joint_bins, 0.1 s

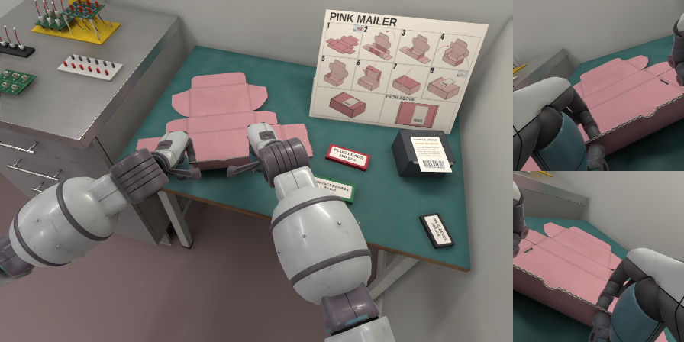R joints 20 46 -23 107 38 -45 17, 652 -276 47, 18 15 -97, 94 26 21, 0, tips 24 46 133, 28 65 135, 9 54 83. L joints 28 8 -50 105 -22 -80 69, 607 -114 39, 24 -14 -96, -94 -26 -20, 0, tips 24 -44 133, 28 -63 134, 9 -57 86. Torso joints 548. Base. Camera 131 -373 740, 57 10 -82, 17 -98 0

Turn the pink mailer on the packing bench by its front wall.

130 131 126 126 137 132 120 0 128 127 128 128 128 128 128 129 127 127 124 127 126 123 124 131 0 128 128 128 128 128 128 128 128 128 128 128 128 128
